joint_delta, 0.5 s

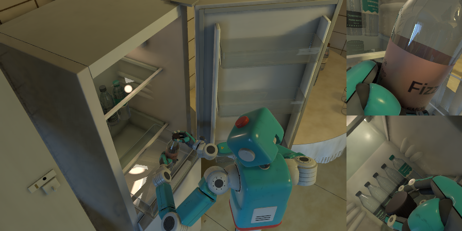R joints 70 -16 -93 77 -43 -37 -152, 288 284 1264, -12 96 26, 99 12 -1, 17, tips 11 14 82, 17 42 82, 4 39 81, -7 29 39, -14 27 36. L joints -40 42 39 118 92 -25 26, 289 301 1138, 59 -67 -45, -79 -59 -15, 47, tips 8 -3 82, 13 -62 84, 2 -57 84, -9 -59 81, -19 -61 71. Torso joints 553. Camera -506 291 2143, 73 -1 -69, -8 -99 -7

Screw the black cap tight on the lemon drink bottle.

R489480503501532445470483t505540474i495479490m499487493r500500499l500500499 L609275471607020472790485t505454484i500515501m501517496r500510500l501504501
